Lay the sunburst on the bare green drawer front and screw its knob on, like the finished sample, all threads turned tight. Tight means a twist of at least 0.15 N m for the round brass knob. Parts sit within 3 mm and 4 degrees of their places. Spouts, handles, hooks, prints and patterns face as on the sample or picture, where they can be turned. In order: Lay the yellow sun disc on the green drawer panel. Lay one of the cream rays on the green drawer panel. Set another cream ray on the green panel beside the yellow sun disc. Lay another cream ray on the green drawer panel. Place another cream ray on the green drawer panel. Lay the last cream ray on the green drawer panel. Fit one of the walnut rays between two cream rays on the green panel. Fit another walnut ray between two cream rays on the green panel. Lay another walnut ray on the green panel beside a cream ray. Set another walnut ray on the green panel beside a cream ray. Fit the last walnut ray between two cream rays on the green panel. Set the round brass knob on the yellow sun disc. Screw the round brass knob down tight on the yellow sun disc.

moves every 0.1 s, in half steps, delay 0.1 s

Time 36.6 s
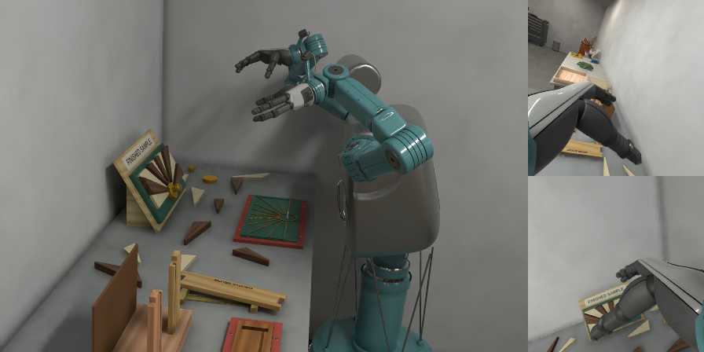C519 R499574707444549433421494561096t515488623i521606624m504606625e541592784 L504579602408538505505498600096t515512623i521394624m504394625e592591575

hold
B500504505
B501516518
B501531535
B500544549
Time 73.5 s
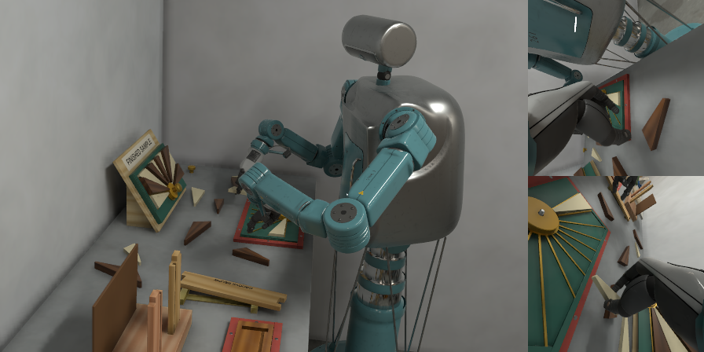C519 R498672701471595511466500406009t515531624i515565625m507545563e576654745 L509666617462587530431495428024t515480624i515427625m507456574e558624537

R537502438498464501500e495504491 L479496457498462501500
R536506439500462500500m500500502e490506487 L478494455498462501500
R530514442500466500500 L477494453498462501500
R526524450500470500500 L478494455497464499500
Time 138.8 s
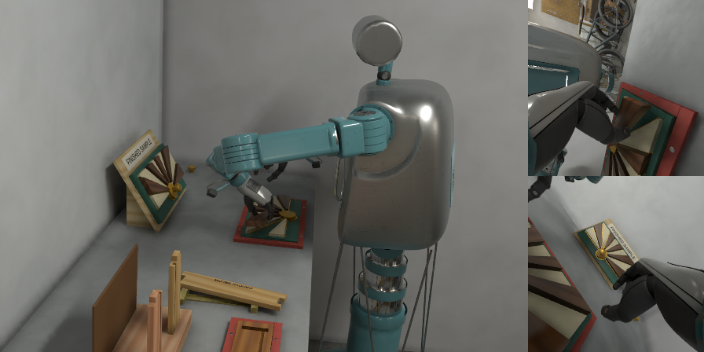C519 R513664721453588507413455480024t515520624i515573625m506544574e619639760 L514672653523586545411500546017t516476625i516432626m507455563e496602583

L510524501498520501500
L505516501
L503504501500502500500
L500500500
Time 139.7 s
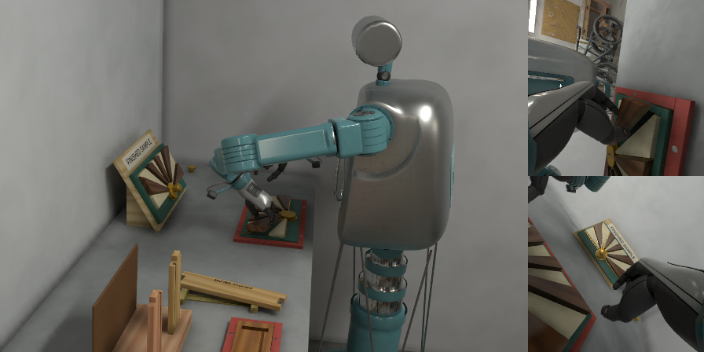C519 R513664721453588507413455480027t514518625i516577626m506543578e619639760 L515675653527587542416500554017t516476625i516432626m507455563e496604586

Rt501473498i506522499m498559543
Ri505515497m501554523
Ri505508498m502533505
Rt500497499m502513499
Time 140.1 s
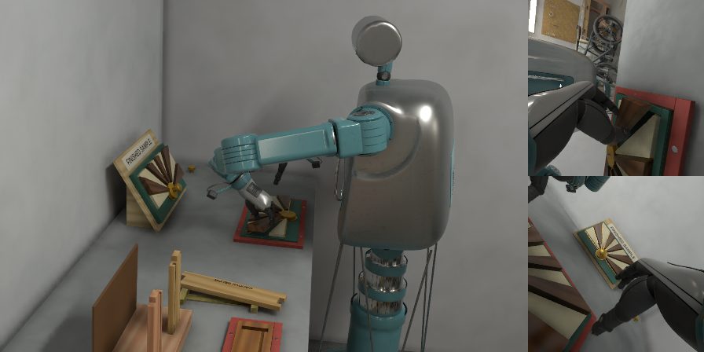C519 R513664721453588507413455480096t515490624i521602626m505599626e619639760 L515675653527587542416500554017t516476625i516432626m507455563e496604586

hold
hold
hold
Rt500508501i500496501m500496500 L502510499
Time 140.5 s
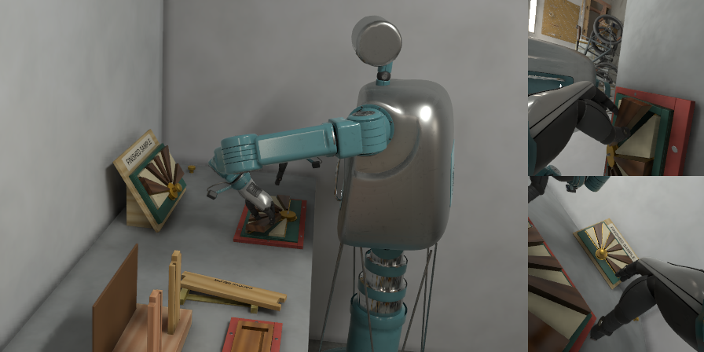C519 R513664721453588507413455480096t515488623i523606624m506606625e619639760 L515675653527587542416500554017t516476625i516432626m507455563e496604586

Rt500514501i500490501m500490500 L503520501500498500500
Rt500515501i500488501m500487500 L501520502
Rt500513500i501488500m500488500 L500510504
Rt500513500i501489500m500488500 L505504509
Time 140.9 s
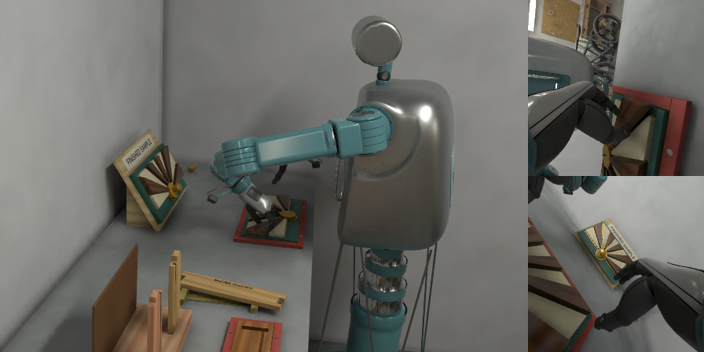C519 R513664721453588507413455480075t515504624i523593626m506594625e619639760 L516679653527587542415500553017t516476625i516432626m507455563e496606587

Rt500514500i500489500m500488500 L510502513
Rt500508500i500489500m500488500 L510500513
Rt500505500i500489500m500488500 L508500514502500499500
Rt500503500i500495500m500495500 L507502512
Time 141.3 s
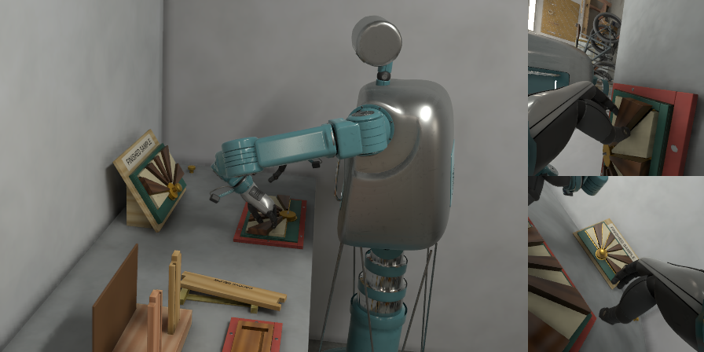C519 R513664721453588507413455480049t515515624i524579626m506579625e619639760 L518679656527586543415500553017t515476625i516432626m507455563e496607589

Ri500496500m500496500 L505502509
Rt500498500i500499500m501500500 L502500503502500499500
Rt500502500i500497500m500497500 L500502500t501492498i500508498
Rt500501500i500499500m500499500 L500502500502500499500t500497499i500503499
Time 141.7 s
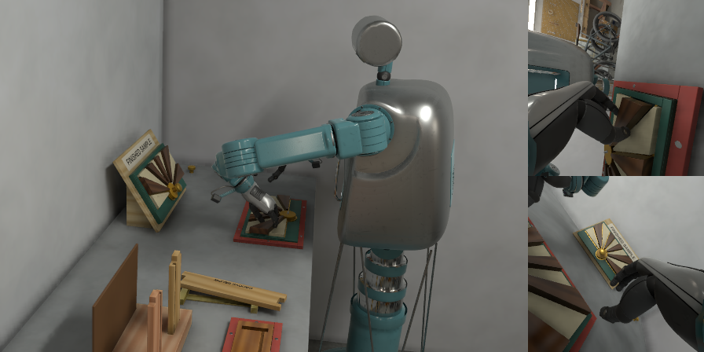C519 R513664721453588507413455480045t515516624i524576626m507576625e619639760 L518679657527586544415500553017t515476625i515432626m507455563e497608589

Rt500503500i500498500m500499500 L500500500t500501500i500499500
Ri500500499 Lt500501500
Ri500500499 Lt500502500i500498500
Ri500501500 Lt500502500i500498500
Lt500506500i500494500m500500502
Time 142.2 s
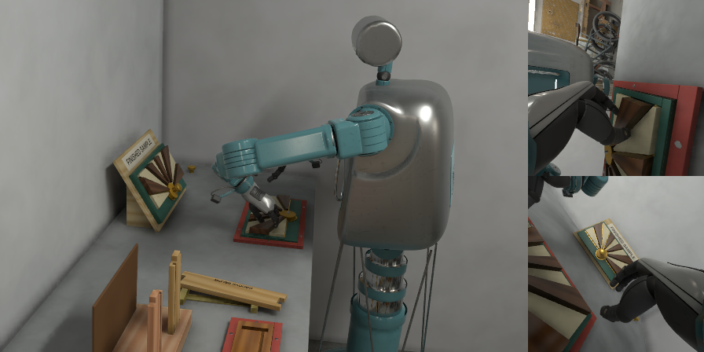C519 R513664721453588507413455480041t515519624i524574625m506575625e619639760 L518679657528586544415500553021t515478624i515430626m507455563e497608589

Lt500504500m500501506
Lt500502500i500497500
Lm500500506
Lm500500506
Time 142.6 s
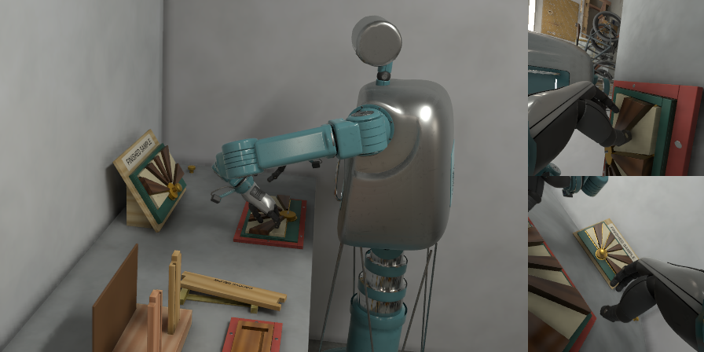C519 R513664721453588507413455480041t515519624i524575625m506575625e619639760 L518679657528586544415500553026t515482624i515425626m507456568e497608589

hold
L500498500
L500484500e497484499
L497470499500498500500m500500501
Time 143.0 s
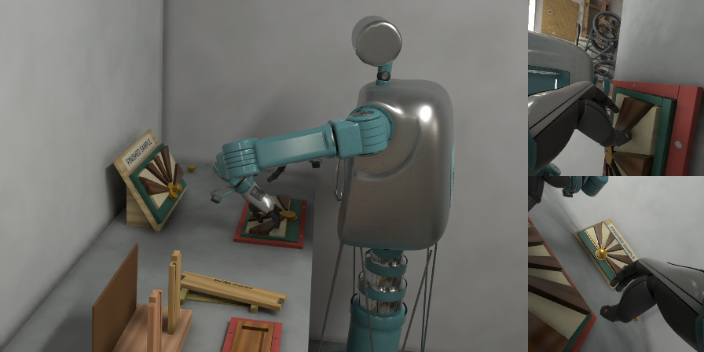C519 R513664721453588507413455480041t515519624i524575625m506575625e619639760 L518679657528586544415500553026t515482624i515425626m507456573e496607589

L485464495500490500500
L478466490500482500500
L481478493501484502500
hold
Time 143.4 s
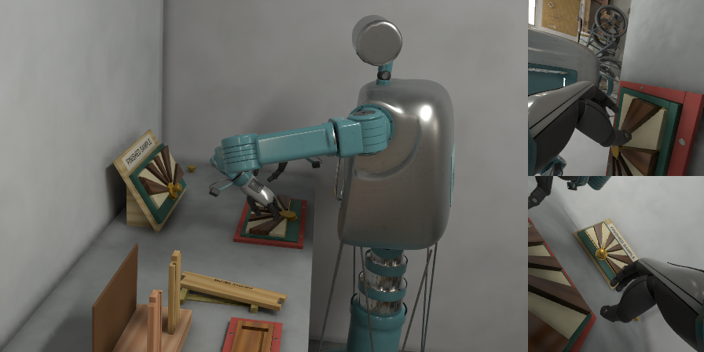C519 R513664721453588507413455480041t515519624i524575625m506575625e619639760 L515671656523586546411499546026t515482624i515425626m507456574e496603584

hold
hold
hold
hold
B500499504
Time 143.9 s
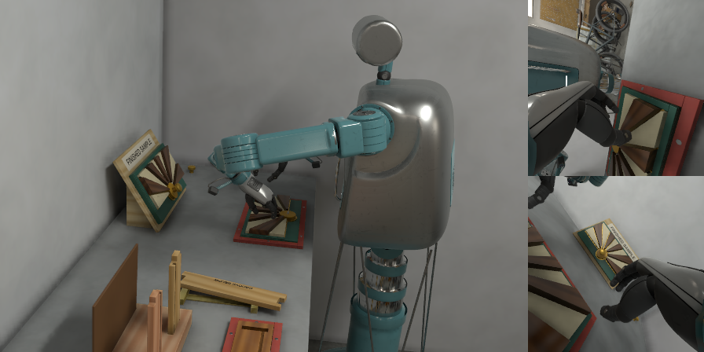C519 R513664721453588507413455480041t515519624i524575625m506575625e619639760 L515671656522586547410499544026t515482624i515425626m507456574e496603583

B500497514
B500495529
B500494544
L499500498 B501492556
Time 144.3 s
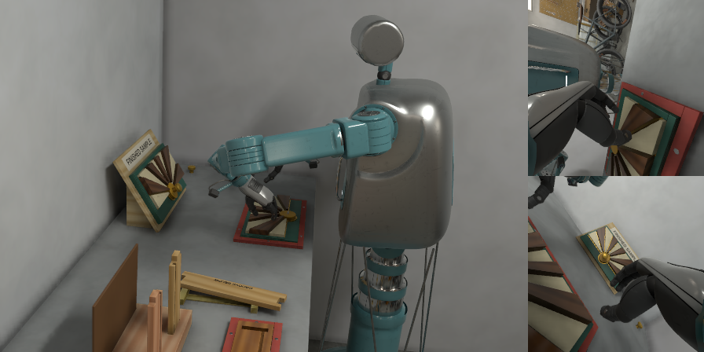C519 R507664715452588504415455473041t515519624i524575625m506575625e610639762 L514671650518586548407499537026t515482624i515425626m507456574e502603576

B501490564
B501489568
B501490569
B501490566
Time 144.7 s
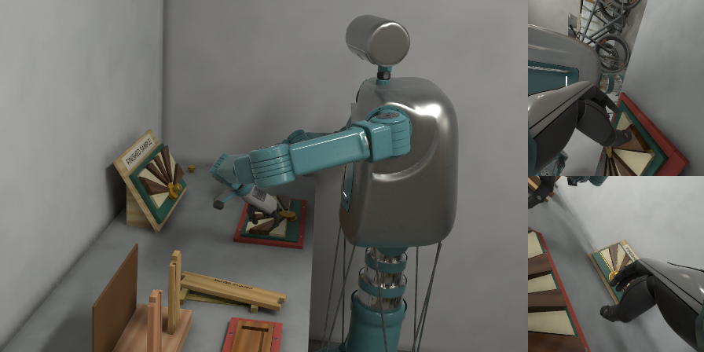C519 R496664697452588494422455456041t515519624i524575625m506575625e586639765 L516671635508586551401499517026t515482624i515425626m507456574e518603560

B501491560
R501500502 B501493550
B500495537
B500497522
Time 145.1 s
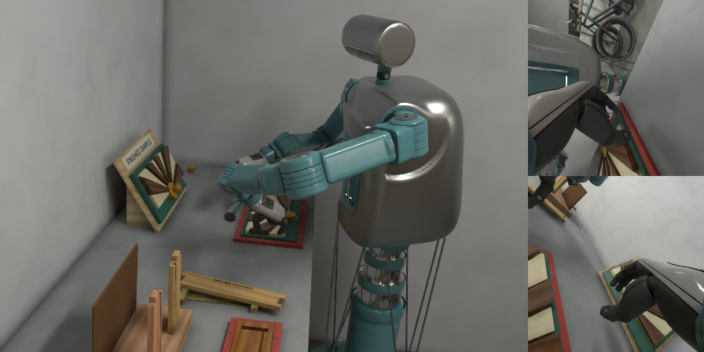C519 R489664682454588486430455444041t515519624i524575625m506575625e568639763 L519671624500586552400499501026t515482624i515425626m507456574e533603550

hold
hold
hold
hold
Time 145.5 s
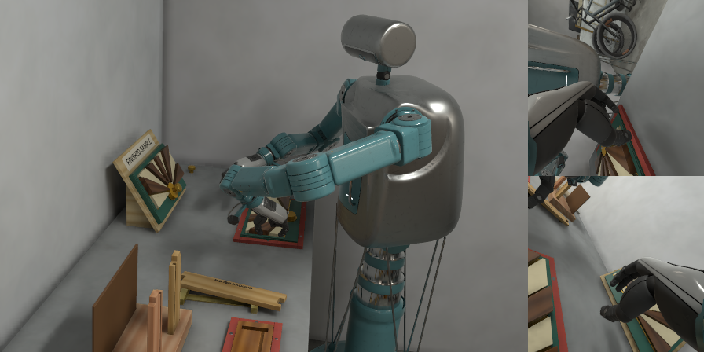C519 R489664681454588486431455443041t515519624i524575625m506575625e567638763 L519671623499586552400499500026t515482624i515425626m507456574e534603550

R489502525501510497500 L489496486500484500500
R476504554502520492500 L475492471498470501500
R468504575503528489500 L471492464498464501500
R462504588502532487500 L470494466499464503500
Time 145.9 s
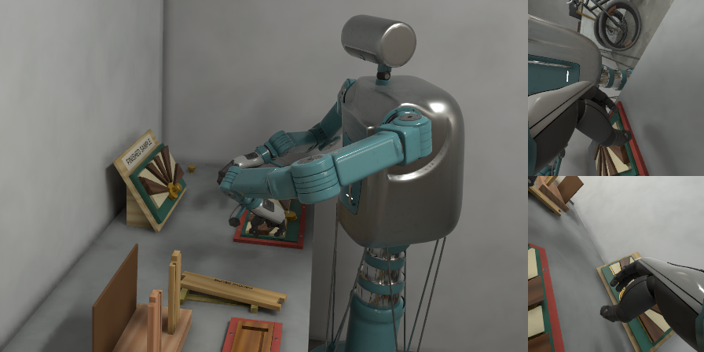C519 R485664691457590492422459452041t515519624i524575625m506575625e567636765 L515670618490586550402498483026t515482624i515425626m507456574e538602544

R459504595502534487500 L470494466498464501500
R458506598502534487500 L469494465498462501500e525486468
R459506595499534487500 L468494466498462501500
R457504596499536487500 L469494468498464501500
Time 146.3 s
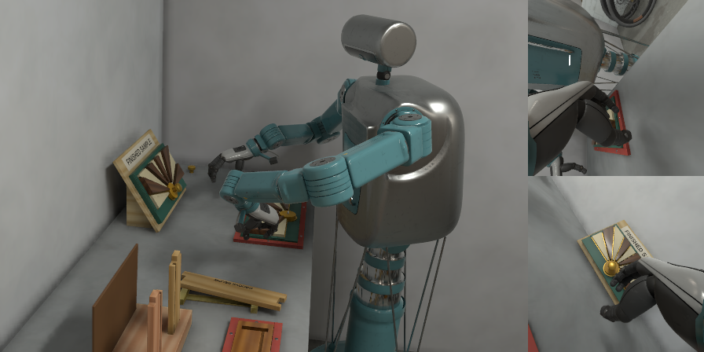C519 R476666711466594502409467473041t515519624i524575625m506575625e567631769 L507669610476586544410497456026t515482624i515425626m507456574e544600537

R457506596499536487500 L470494466498464501500
R458506598497534488500e485482509 L470494466498464501500
R460506596497534488500e482482509 L469494468498464501500
R458504598497534488500 L469494468498464501500
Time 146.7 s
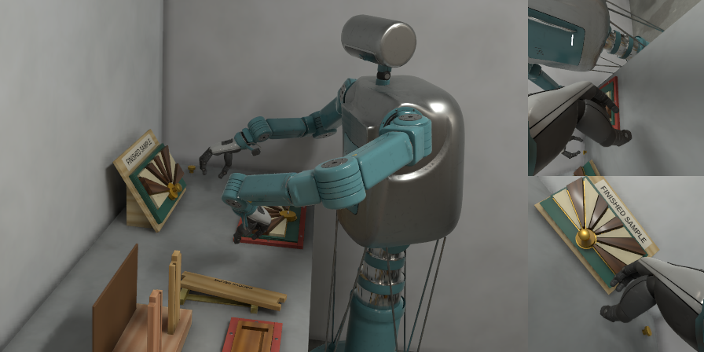C519 R468667733477597507403477499041t515519624i524575625m506575625e563628771 L500667603465587535425496434026t515482624i515425626m507456574e549599532

R457504596496534489500 L469494468498464501500
R458506598496534489500 L469492468498462501500e517484485
R458506598494534490500 L469494468497462499500
R458506598494534490500 L469494468497464499500
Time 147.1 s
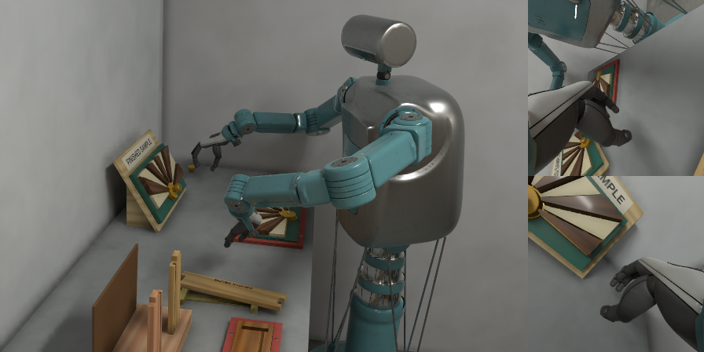C519 R459669754487599508404486524041t515519624i524575625m506575625e557626769 L493666595456587522446495416026t515482624i515425626m507456574e553596529

R460506596494532490500 L469494468498464501500
R460506596492532491500 L469494468498464501500
R460508596492532491500 L467494469497464499500
R461512591493530492500 L467494469497464499500
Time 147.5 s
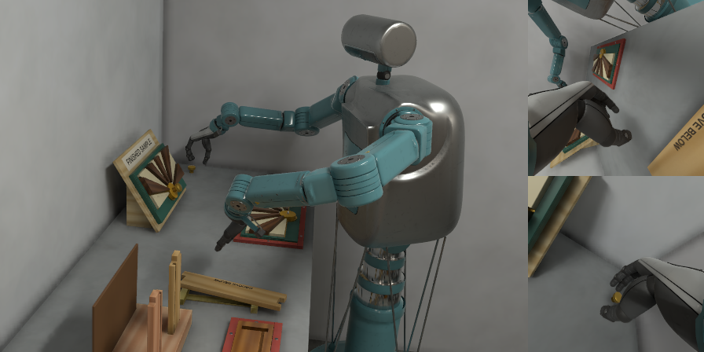C519 R450670774497600503412496547041t515519624i524575625m506575625e547625764 L486665587453588509471493405026t515482624i515425626m507456574e555594527

R470518570495524496500 L467494469497464499500
R480522547496516498500 L472494473497468499500e499480498
R490516522499508498500 L482496483498480501500e497484499
R497506507
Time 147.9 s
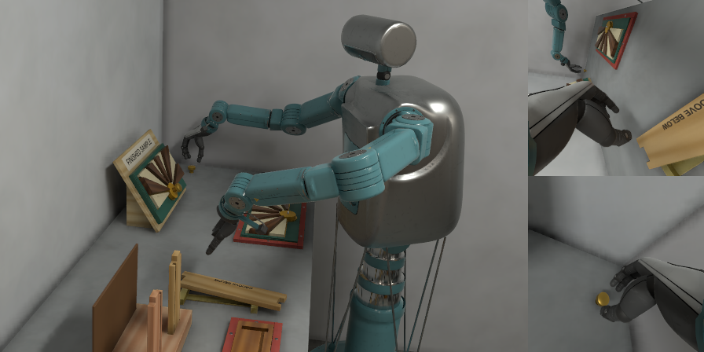C519 R446674785500600499419501558041t515519624i524575625m506575625e538623759 L480664581452588497492492401026t515482624i515425626m507456574e555591527

hold
hold
R497520502
R493538504
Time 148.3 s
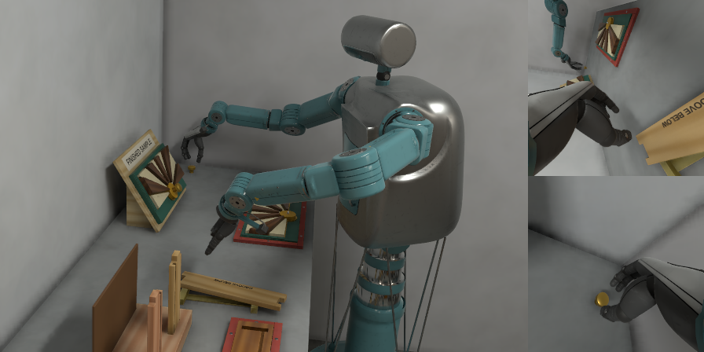C519 R446675786500600500419500558041t515519624i524575625m506575625e537624758 L481664581452588496492492401026t515482624i515425626m507456574e556591526

R494540501
R497528499
R500516500
R500510500
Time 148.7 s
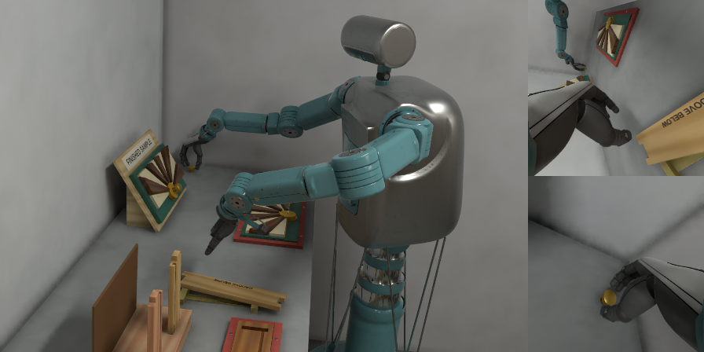C519 R445682786500600500419500558041t515519624i524575625m506575625e535625756 L481664581452588496492492401026t515482624i515425626m507456574e556591526

R499506498
hold
hold
Rt500503500i500497500m500498500
Rt500505500i500495500m500495500
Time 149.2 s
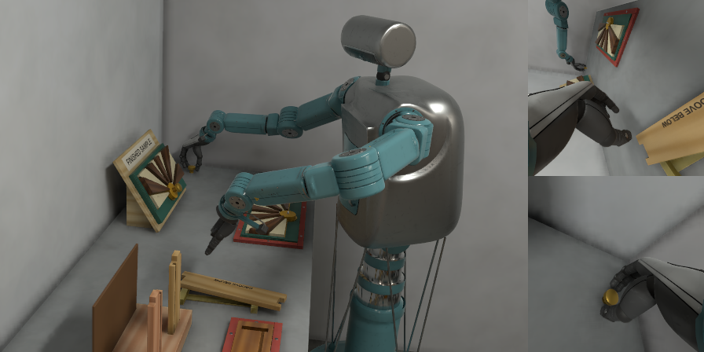C519 R445683786500600500419500558040t515519624i524575625m506575625e535625755 L481664581452588496492492401026t515482624i515425626m507456574e556591526

Ri500495500
Rt500504500i500495500m500495500
Rt500504500i500495500m500495500
Rt500504500i500495500m500495500
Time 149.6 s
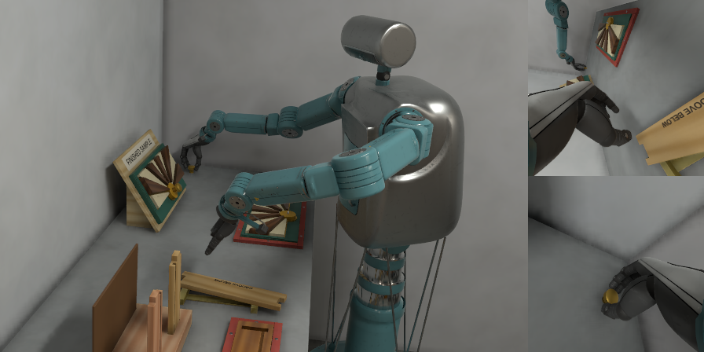C519 R445683786500600500419500558029t516525624i524568625m506568625e535625755 L481664581452588496492492401026t515482624i515425626m507456574e556591526

Rt499504500i500495500m500495500
Rt499500500i500495500m500495500
Rt500503499i500499499m500499499
Rt501508498i499498499m500498499
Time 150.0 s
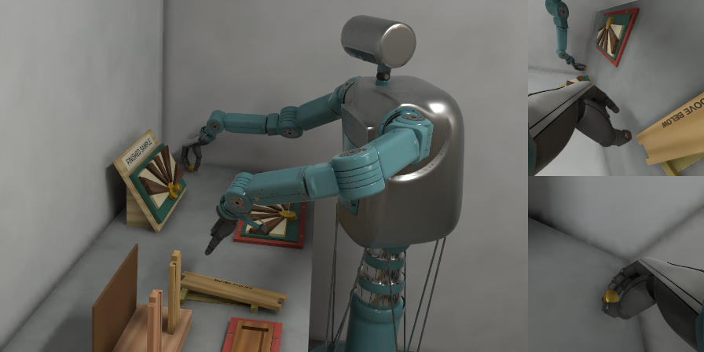C519 R445682786500600500419500558025t515524625i524564626m506565626e535625755 L481664581452588496492492401026t515482624i515425626m507456574e556591526

Rt501513497i499498499m500498498
Ri499496499m500496498
R500496500i499495499
R502480499m500494499
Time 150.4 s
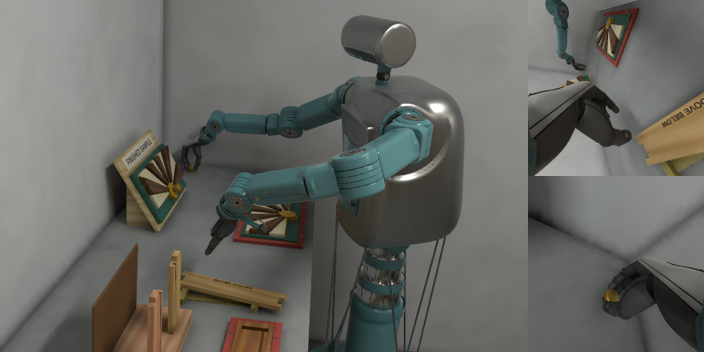C519 R445682786500600500419500558023t515528624i524566625m507566625e535625755 L481664581452588496492492401026t515482624i515425626m507456574e556591526

R504460495500496500500
R510442482500486500500
R518436468500476500500
R524450455500468500500e544490539
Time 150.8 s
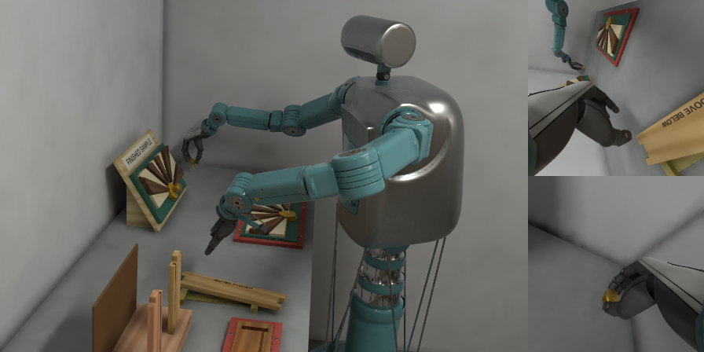C519 R447672782500600500414500550023t515527624i523565625m507566626e541624761 L480664581452588496492492401026t515482624i515425626m507456574e556591526

R529472447500462500500e545490536
R531490444499460498500
R531498444499460498500
R530500445497460499500
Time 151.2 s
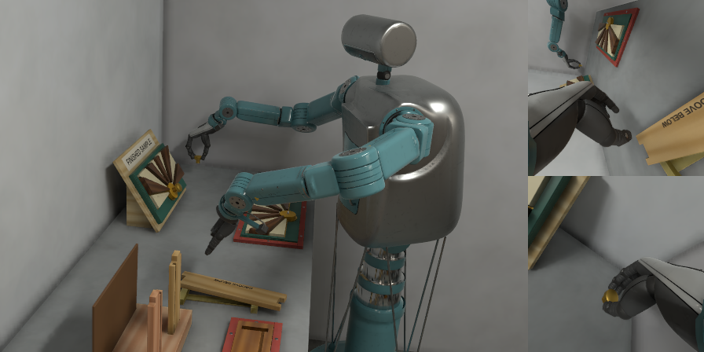C519 R453668770500600501403500524023t515527624i523565625m507566626e550623768 L480664581452588496492492401026t515482624i515425626m507456574e555591527

R530500445498460501500
R531500446498462501500
R531500446499462498500
R530500445499460498500
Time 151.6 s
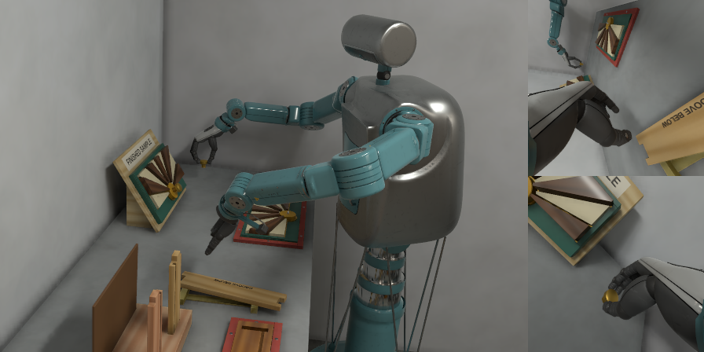C519 R460668759500600500400500495023t515527624i523565625m507566626e556621771 L481664581452588496492492401026t515482624i515425626m507456574e556591527

R528500446500460500500
R530500445500460500500
R531500446499460498500
R531500446499462498500
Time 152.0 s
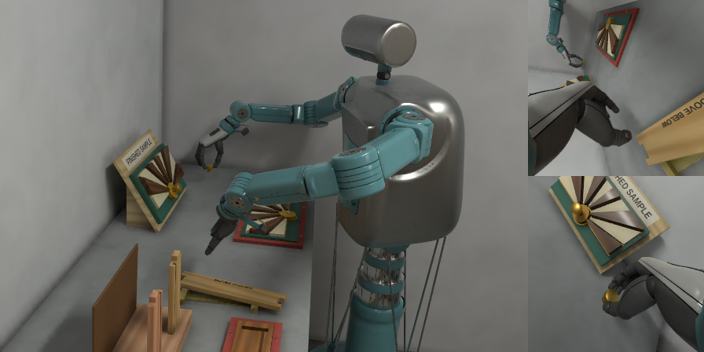C519 R467668747500600501406500466023t515527624i523565625m507566626e558620773 L481664581452588496492492401026t515482624i515425626m507456574e556591527

R528498446497462499500
R530500445498460501500
R530500445500460500500
R531500446499460498500
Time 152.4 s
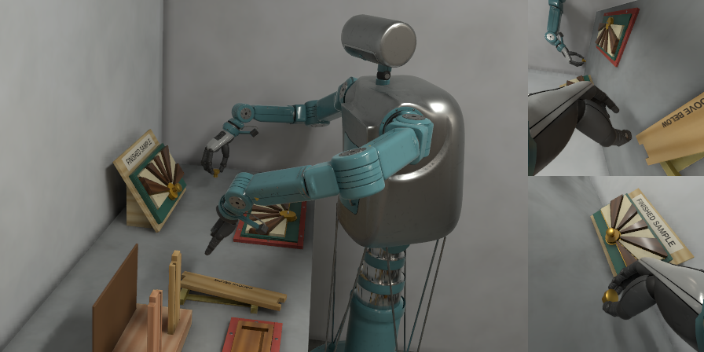C519 R473668735499600500420500440023t515527624i523565625m507566626e559620773 L481664581452588496492492401026t515482624i515425626m507456574e556591527

R530500445499460498500t502510498i500495499m499494497
R530500445500462500500
R528498446500462500500
R531498446499462498500
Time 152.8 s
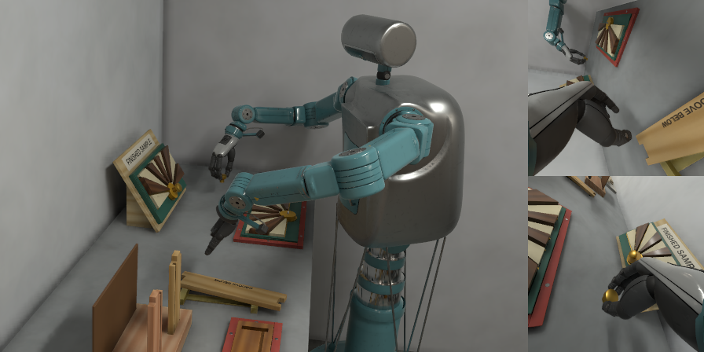C519 R480668723500600500441500419023t517527624i524565626m506565625e557622772 L481664581452588496492492401026t515482624i515425626m507456574e555591527

R530500445500460500500
R530500445500460500500
R530500445499462498500
R529500447499462498500
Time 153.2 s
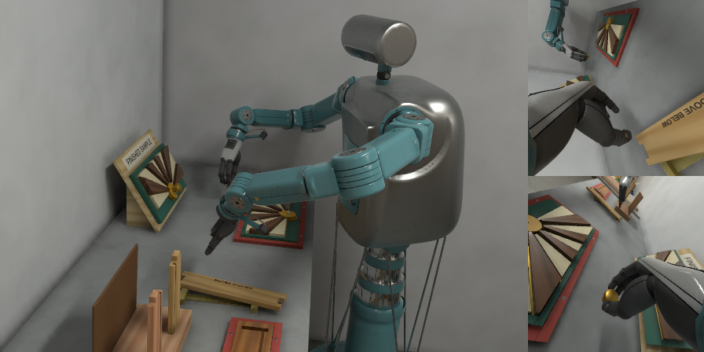C519 R486668712500600500467500406023t517527624i524565626m506565625e554625768 L481664581452588496492492401026t515482624i515425626m507456574e555591527

R530500445500460500500t499510497m500496498
R530498445500460500500
R530498445500462500500
R528500446500462500500
